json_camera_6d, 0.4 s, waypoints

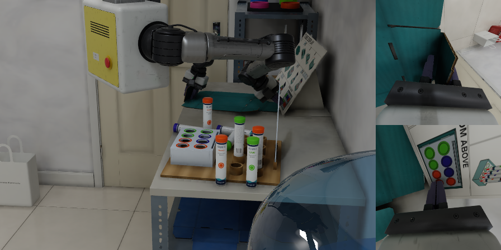R 367 -99 2096, 72 59 36, 70 -62 -36, 0. L 11 -135 2291, -31 84 45, -86 -45 24, 22. Base. Camera 1528, 0 -94 -34
{"right": {"position": [0.367, -0.099, 2.096], "rotation": [-0.011, -0.513, 0.858, 0.697, -0.619, -0.361], "gripper": 0.000}, "left": {"position": [0.011, -0.135, 2.291], "rotation": [-0.404, 0.309, -0.861, -0.861, -0.447, 0.243], "gripper": 0.022}, "base": [0.000, 0.000, 0.000]}

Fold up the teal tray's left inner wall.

{"right": {"position": [0.373, -0.097, 2.099], "rotation": [-0.012, -0.513, 0.858, 0.697, -0.620, -0.361], "gripper": 0.005}, "left": {"position": [0.003, -0.128, 2.271], "rotation": [-0.430, 0.384, -0.817, -0.867, -0.428, 0.255], "gripper": 0.022}, "base": [0.000, 0.000, 0.000]}
